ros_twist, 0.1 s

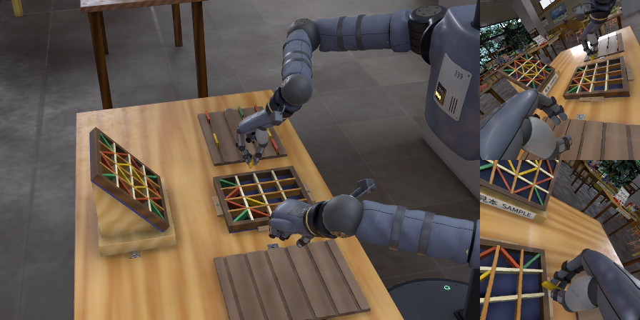R 544 -158 67, 1 -1 -100, 86 -52 2, 1, tips 15 39 124, 24 54 126, 6 55 125, -10 41 57, -21 40 52. L 541 203 93, -1 -34 -94, -58 77 -27, 24, tips 15 -27 124, 24 -66 125, 6 -66 126, -10 -40 66, -21 -39 60. Base. Camera 832 1222 929, -16 -84 -53, -98 20 -3

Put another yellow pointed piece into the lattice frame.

right_twist: {linear: {x: 0.048, y: 0.176, z: -0.003}, angular: {x: -0.01, y: -0.03, z: -0.69}}
right_gripper: {position: 0.000}
right_thumb: {thumb_x: 0.000, thumb_y: 0.000, thumb_z: 0.000}
right_index: {index_x: 0.000, index_y: 0.000, index_z: 0.000}
right_middle: {middle_x: 0.000, middle_y: 0.000, middle_z: 0.000}
right_ring: {ring_x: 0.000, ring_y: 0.000, ring_z: 0.000}
right_little: {little_x: 0.000, little_y: 0.000, little_z: 0.000}
left_twist: {linear: {x: 0.000, y: 0.000, z: 0.000}, angular: {x: 0.00, y: 0.00, z: 0.00}}
left_gripper: {position: 0.024}
left_thumb: {thumb_x: 0.000, thumb_y: 0.000, thumb_z: 0.000}
left_index: {index_x: 0.000, index_y: 0.000, index_z: 0.000}
left_middle: {middle_x: 0.000, middle_y: 0.000, middle_z: 0.000}
left_ring: {ring_x: 0.000, ring_y: 0.000, ring_z: 0.000}
left_little: {little_x: 0.000, little_y: 0.000, little_z: 0.000}
cmd_vel: {linear: {x: 0.000, y: 0.000}, angular: {z: 0.00}}
